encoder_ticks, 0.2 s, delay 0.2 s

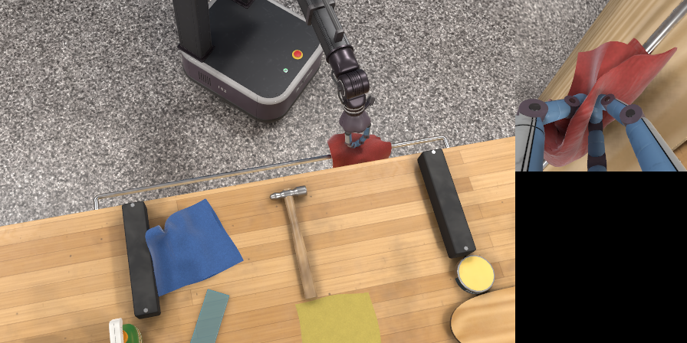R joints 37 125 125 4 -68 -4, 682 -461 808, 34 -18 -92, 77 -52 38, 14, tips 0 -25 143, 7 -9 146, -2 -8 145. Torso joints 555. Camera 799 -1259 2419, -18 32 -93, 83 56 3
2471,125,125,2088,1276,1999,14,0,-25,143,7,-9,146,-2,-8,145,555

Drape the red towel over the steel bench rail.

2471,125,125,2088,1275,1999,35,0,-17,140,-25,-15,123,26,-15,124,546
